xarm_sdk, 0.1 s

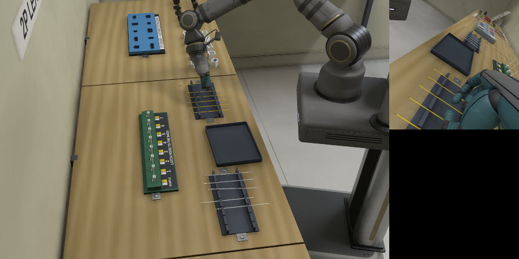R 469 28 850, -19 -4 -98, -20 98 0, 5, tips 14 27 90, 15 52 92, 6 36 62. Base. Camera 323 1222 1647, 12 -77 -63, -99 -16 0
arm.set_servo_cartesian([469.0, 27.6, 850.2, -180.0, -11.4, -168.4])
arm.set_gripper_position(52)
arm.move_thumb(14.3, 26.7, 90.4)
arm.move_index(14.8, 52.4, 91.5)
arm.move_middle(5.6, 36.1, 61.9)
base.move(0.0, 0.0, 0.0)

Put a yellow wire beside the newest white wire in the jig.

arm.set_servo_cartesian([462.8, 9.8, 846.7, -179.9, -6.9, -162.9])
arm.set_gripper_position(55)
arm.move_thumb(14.2, 26.8, 90.4)
arm.move_index(15.2, 53.0, 91.6)
arm.move_middle(5.6, 36.2, 62.1)
base.move(0.0, -0.1, 0.0)
